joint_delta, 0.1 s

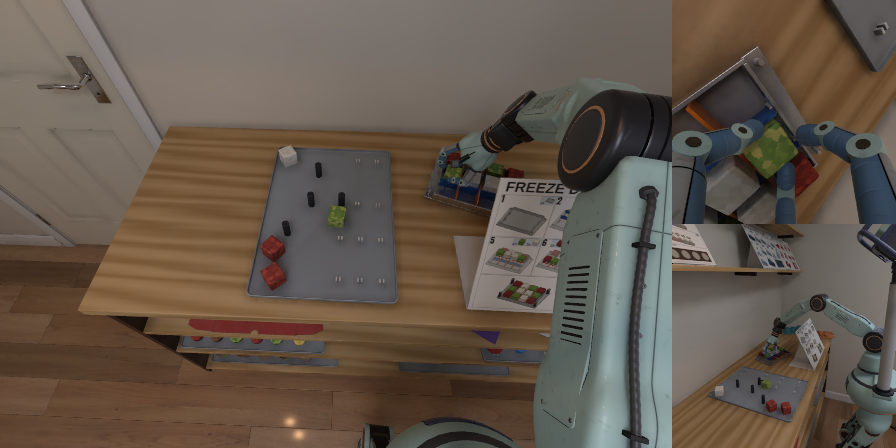R joints 6 54 70 32 43 -43, 689 14 61, 26 33 -91, 92 19 34, 37, tips 0 -29 146, 18 10 144, -25 17 147. Torso joints 318. Base. Camera 39 221 698, 55 9 -83, 16 -99 0

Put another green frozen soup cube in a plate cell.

R500500500500500500488t500503499i504502501m502494499 B500500500
